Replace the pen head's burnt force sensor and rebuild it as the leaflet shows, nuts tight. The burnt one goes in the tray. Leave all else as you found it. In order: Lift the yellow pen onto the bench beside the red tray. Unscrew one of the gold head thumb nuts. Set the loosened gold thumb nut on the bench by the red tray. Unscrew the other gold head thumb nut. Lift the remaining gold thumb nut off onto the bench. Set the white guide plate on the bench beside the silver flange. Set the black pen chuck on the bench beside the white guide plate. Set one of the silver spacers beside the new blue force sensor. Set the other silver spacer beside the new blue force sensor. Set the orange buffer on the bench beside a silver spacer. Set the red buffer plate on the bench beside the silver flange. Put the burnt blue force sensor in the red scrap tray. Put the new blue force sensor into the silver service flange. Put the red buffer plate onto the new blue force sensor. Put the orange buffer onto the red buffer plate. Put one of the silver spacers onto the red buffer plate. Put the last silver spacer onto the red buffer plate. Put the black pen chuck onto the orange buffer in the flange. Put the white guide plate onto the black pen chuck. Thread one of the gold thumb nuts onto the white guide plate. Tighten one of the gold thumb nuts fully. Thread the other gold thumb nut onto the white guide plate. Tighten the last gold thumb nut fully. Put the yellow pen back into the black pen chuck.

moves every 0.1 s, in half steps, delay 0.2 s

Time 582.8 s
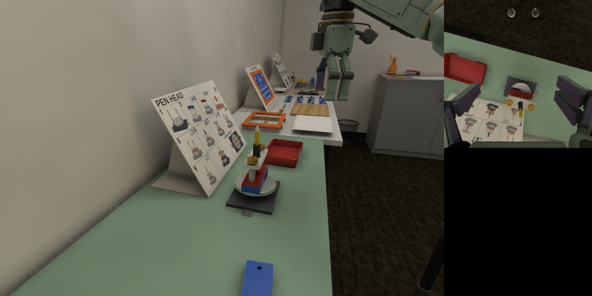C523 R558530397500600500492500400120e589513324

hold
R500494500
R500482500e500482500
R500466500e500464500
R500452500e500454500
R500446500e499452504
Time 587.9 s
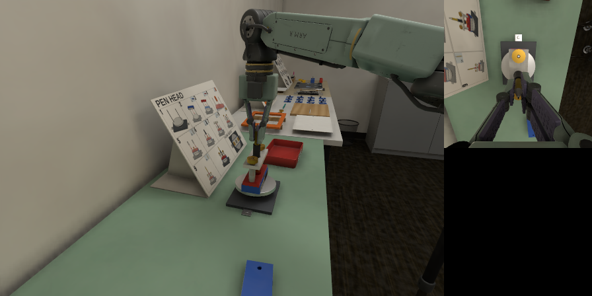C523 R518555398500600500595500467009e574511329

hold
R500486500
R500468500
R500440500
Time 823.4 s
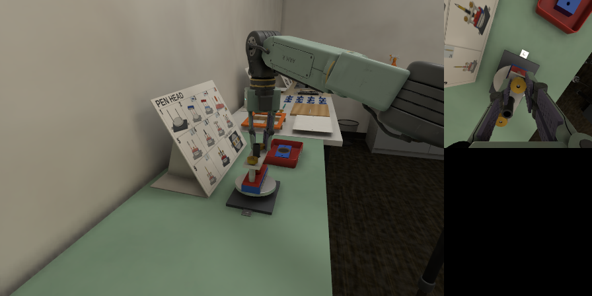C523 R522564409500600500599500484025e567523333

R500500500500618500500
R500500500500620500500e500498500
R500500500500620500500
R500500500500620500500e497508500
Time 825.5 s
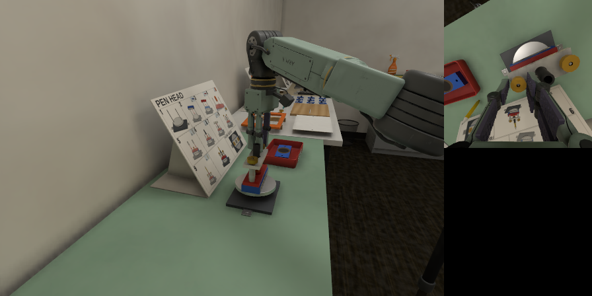C523 R522564409500600500439500421031e566524332

R498500499501380498500
R498500499501380498500
R498500499500380500500e515462504
R500500500500380500500e510474503
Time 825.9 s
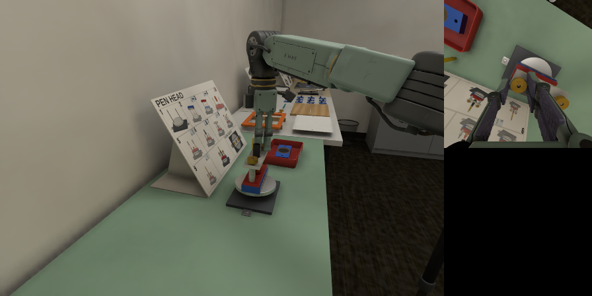C523 R522564409500600500533500405031e569517333

R500498500500380500500e503494500
R500500500500378500500e501498498
R500500500500380500500e498504499
R500500500500382500500
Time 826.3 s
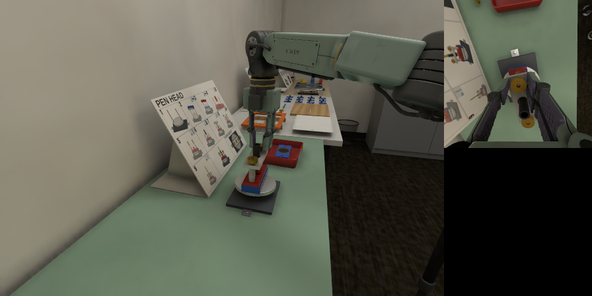C523 R522564409500600500595500468031e570513333

R500500500500380500500e500502500
R501500498500380500500
R500502500500380500500e500504497
R500500500499380502500e498504499
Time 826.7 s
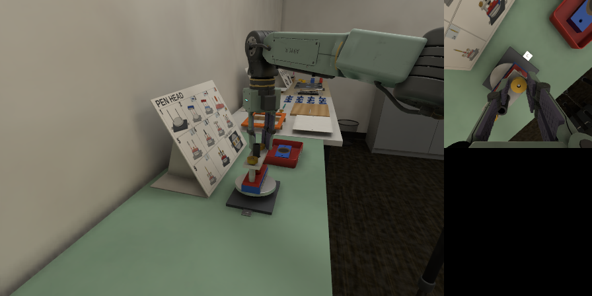C523 R522564409500600500584500553031e571513333

R500500500500380500500e501500498
R501500498500380500500e501500498
R501500498500382500500e503494500
R502500501500380500500e500500500
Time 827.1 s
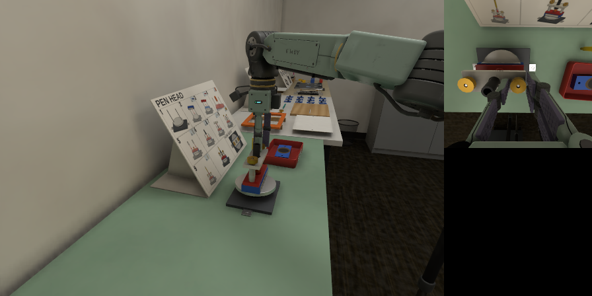C523 R522564408500600500521500598031e570513333

R502498501500380500500e500500500
R500500500500408500469e498504499
R500500500500456500500
R500500500500490500500
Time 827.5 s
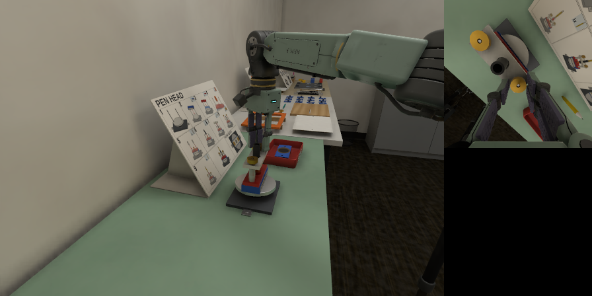C523 R522564408500600500431500572031e570513333

R500500500
hold
hold
hold
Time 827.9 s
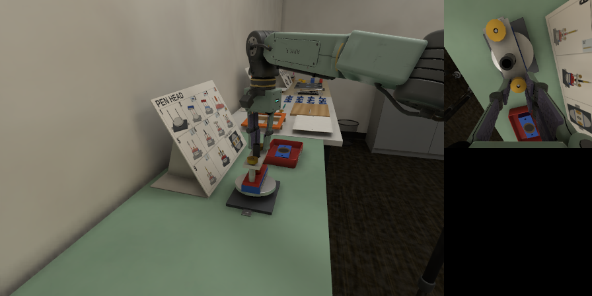C523 R522564408500600500423500564026e570513333

hold
R500500500500526500500
R500500500500574500500
R500500500500608500500
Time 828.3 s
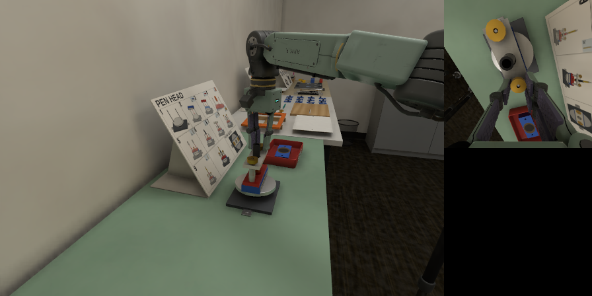C523 R522564408500600500423500564025e570513333

R500500500500618500500
R500500500500620500500
R500500500500622500500
R500500500500622500500
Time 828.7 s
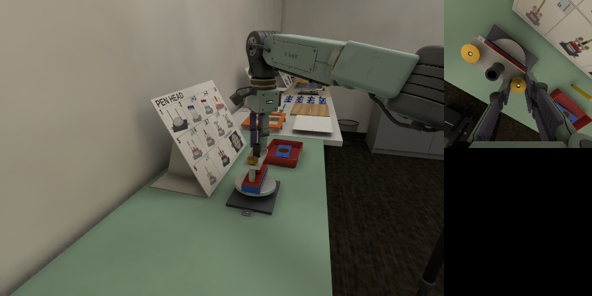C523 R522564408500600500492500600025e568520332

R500500500500622500500e497508500
R500500500500622500500
R500500500500618500500e499502502
R500500500500620500500e503492500
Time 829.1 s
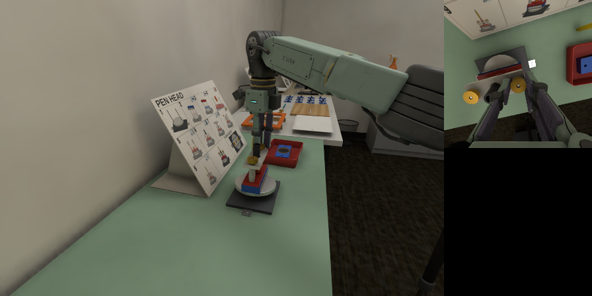C523 R522564408500600500574500567025e567523332

R500500500500620500500
R500500500500620500500e499500502
R500500500500622500500e502492501
R500500500500618500500
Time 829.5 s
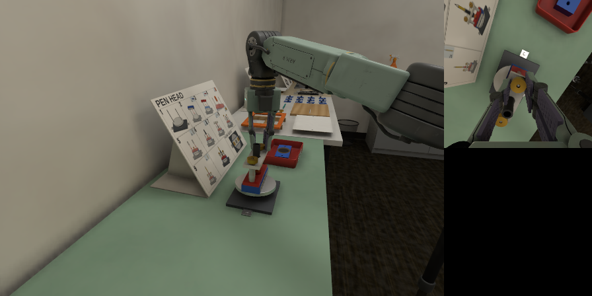C523 R522564409500600500599500484025e567523332

R500500500500618500500e500500500
R500500500499622502500e502494501
R500500500499618502500
R500500500500618500500e501500498
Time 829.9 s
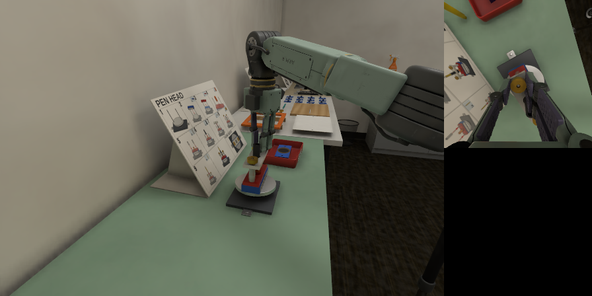C523 R522564409500600500549500413025e567522332

R500500500500618500500e503492500
R500500500500622500500
R500500500500622500500
R500500500500592500500
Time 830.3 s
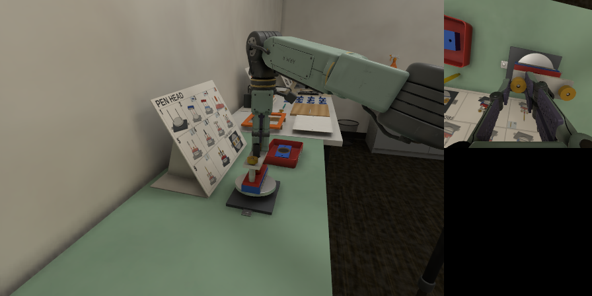C523 R522564409500600500463500407025e567523332

R499500502500546500500
hold
hold
hold
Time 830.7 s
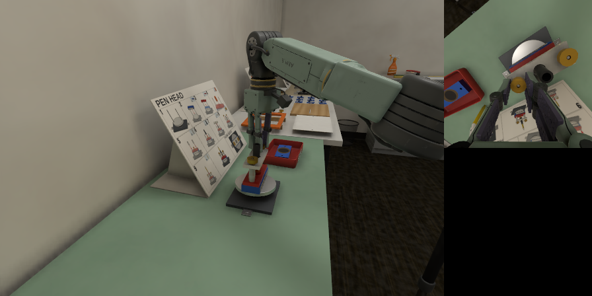C523 R522564409500600500421500439025e566526333

R499500502500498500510
R499500502500498500506
hold
hold
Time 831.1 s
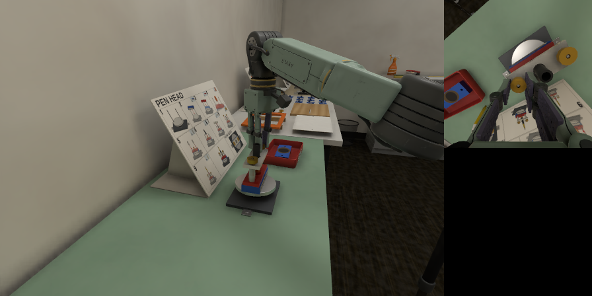C523 R522564409500600500420500439027e566526333

R500500500500474500500
R500500500500426500500
R500500500500392500500
R500500500500382500500
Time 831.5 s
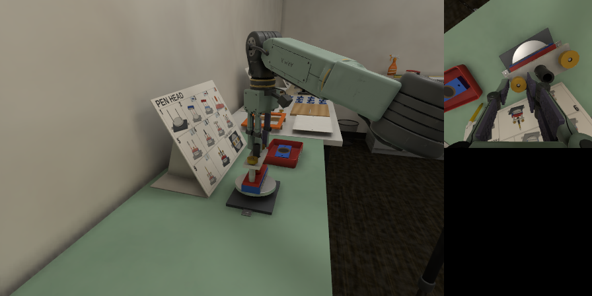C523 R522564409500600500438500421031e566525333

R500500500500380500500
R498500499500378500500
R498500499500380500500
R498498499500378500500e514464501
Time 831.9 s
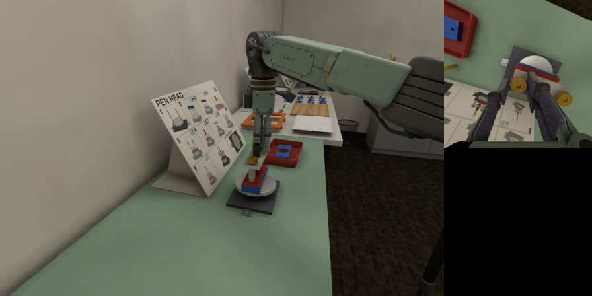C523 R522565409500600500522500402031e568519333

R500500500502380501500
R500500500502382501500e506488499
R500500500500382500500e503496500
R500500500500382500500e500502500
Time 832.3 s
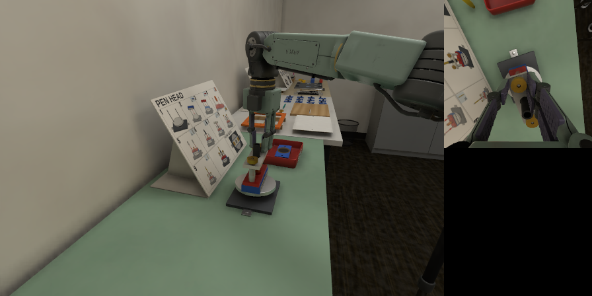C523 R522564409500600500585500448031e570513333

R500498500500380500500e500500500
R501500498500382500500e498504499
R501500498500382500500e498502499
R500500500500380500500e500500500
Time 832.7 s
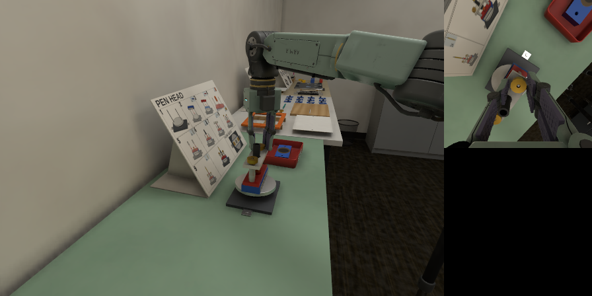C523 R522564408500600500590500543031e570513333

R500500500500378500500e500502500
R500500500500382500500
R500500500500382500500e498504499
R501500498500380500500
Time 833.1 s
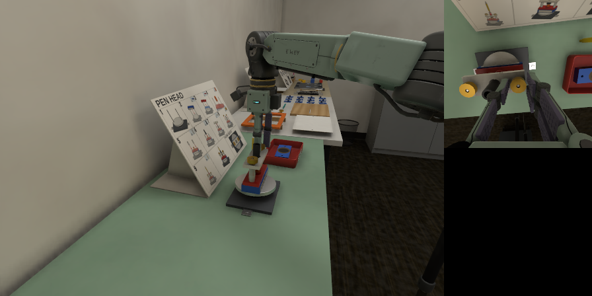C523 R522564408500600500523500597031e571513333

R500502500500382500500e500504497
R502498501500378500500e500500500
R502500501500404500469
R500500500500456500500
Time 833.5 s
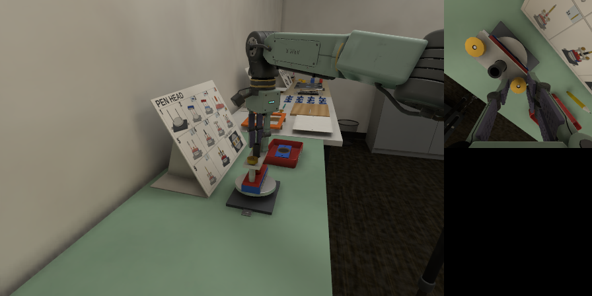C523 R522564408500600500438500578031e570513333

R500500500500490500500
hold
hold
R500500500500500500500
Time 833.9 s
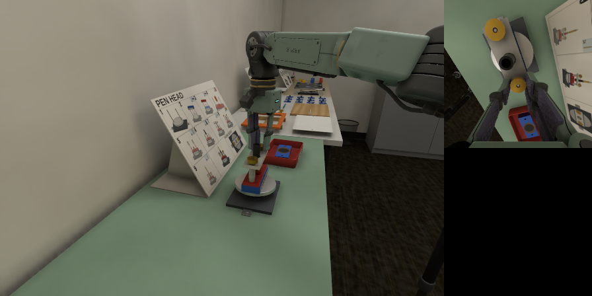C523 R522564408500600500423500564026e571512333

R500500500500526500500
R498500499500574500500
R498500499500608500500
R498500499500618500500
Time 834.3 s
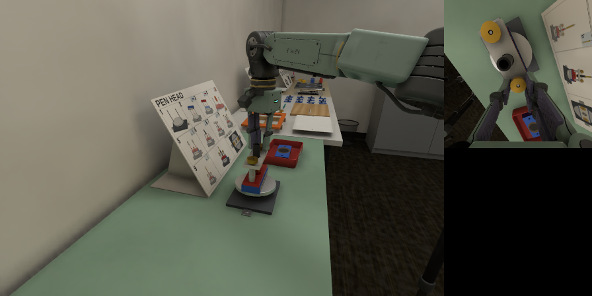C523 R522564408500600500442500581025e570514333

R498500499500618500500
R498500499500618500500
R498500499500622500500
R497500500500622500500e494514501
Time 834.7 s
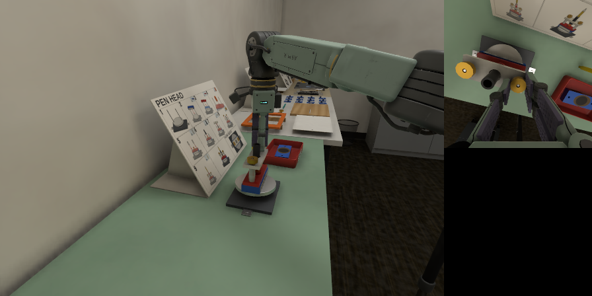C523 R522564408500600500526500596025e568520332

R497500500500620500500e498502503
R497500500500618500500
R497500500500620500500e501500498
R499500502500618500500e503494500
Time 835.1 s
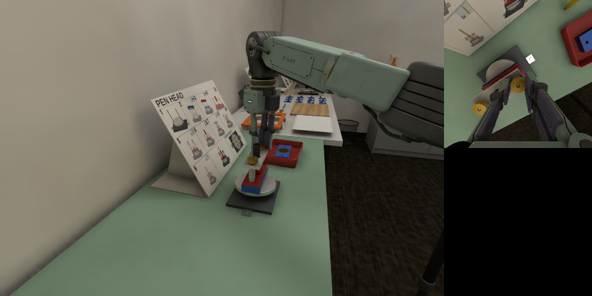C523 R522564408500600500587500549025e567522332

R499500502500620500500
R499500502500622500500e501498498
R499500502500620500500e502492501
R499500502500618500500
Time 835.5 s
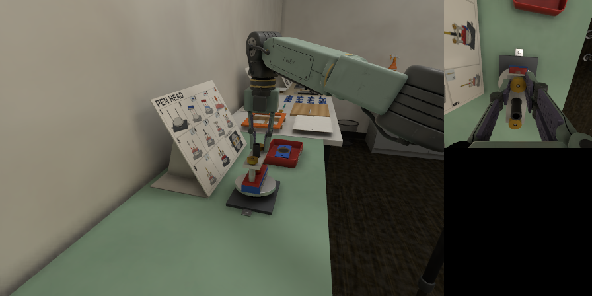C523 R522565409500600500588500452025e567523332

R499500502500622500500e502494501
R500500500500620500500
R502500501500620500500e497506500
R502500501500620500500e503494500
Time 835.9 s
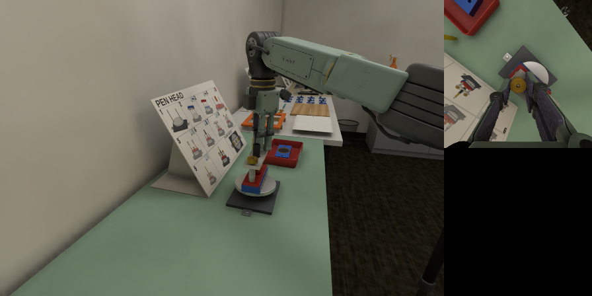C523 R522565409500600500518500402025e567523332

R502500501500620500500
R500500500500618500500
R500500500500594500500
R500500500500546500500
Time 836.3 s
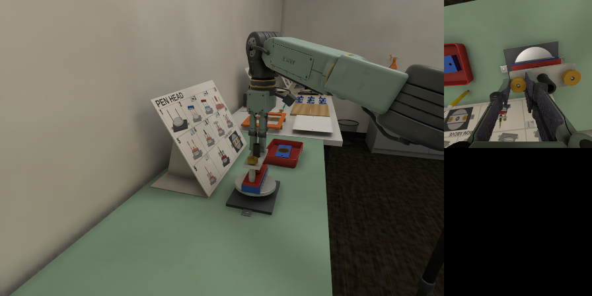C523 R522565409500600500434500425025e566525333

hold
hold
R500500500500502500510
R500500500500502500506
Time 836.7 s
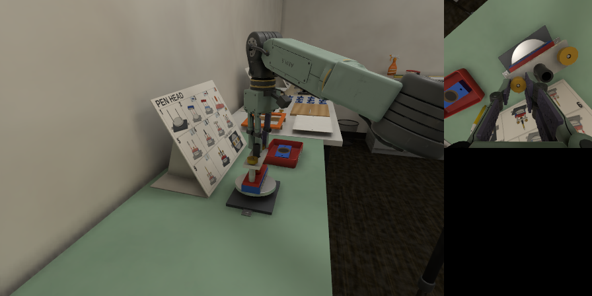C523 R522565409500600500421500439025e566526333

R500500500500500500500
hold
R500500500500492500500
R500500500500450500500
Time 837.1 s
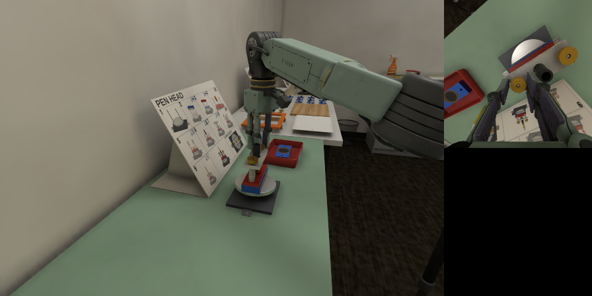C523 R522565409500600500421500439031e566526333

R500500500500406500500
R500500500500384500500e511468498
R500500500500382500500
R500498500500380500500
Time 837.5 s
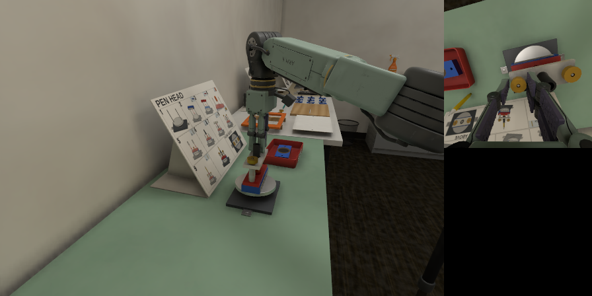C523 R522565409500600500467500406031e567522333

R498500499500388500469
R498500499500432500500
R500500500500474500500
hold
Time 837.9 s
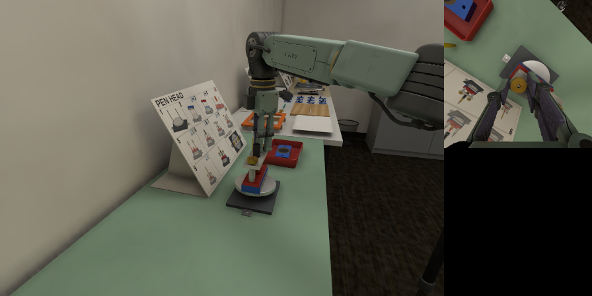C523 R522565409500600500537500407030e569517333

hold
hold
R500500500502508501500
R500500500502550501500
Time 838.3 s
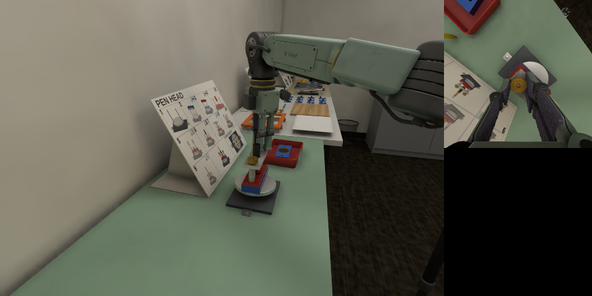C523 R522565409500600500541500409025e569516333

R502500501500596500500
R502500501500618500500
R500498500501622498500
R497498500503620500500
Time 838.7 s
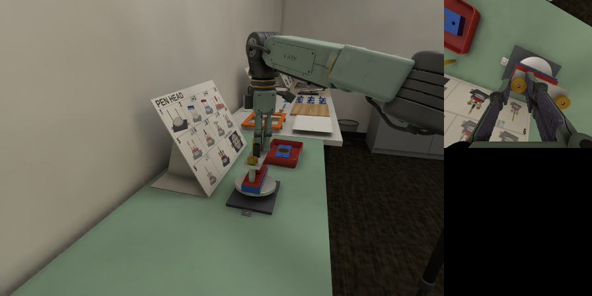C523 R523565409500600499484499401025e568521333

R499498502502614501500
R499498502502576501500
hold
hold
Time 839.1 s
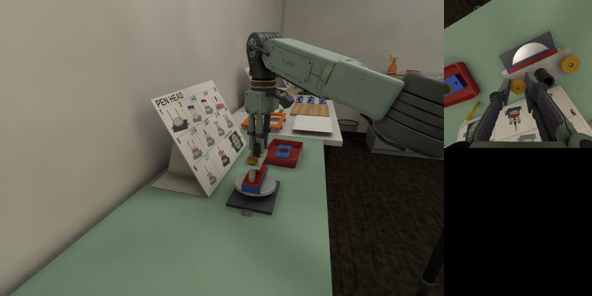C523 R523565408500600500423500436026e566526332

R498496503502504501500
hold
hold
R499496504500502503510
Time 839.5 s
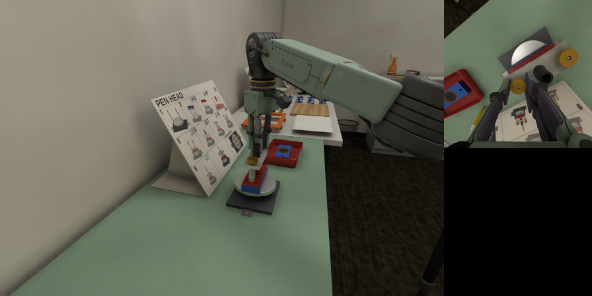C523 R522565408501600500421500438026e566526333

R500496503500502503506
hold
hold
R498498499
R498488499
